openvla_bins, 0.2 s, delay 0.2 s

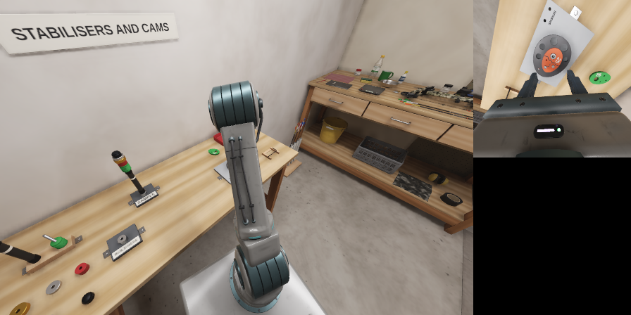R 5 -43 821, -1 74 67, -98 -15 15, 60. Base. Camera 645, 0 -73 -68

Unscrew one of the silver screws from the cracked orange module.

128 141 143 128 128 128 15 128 128 128
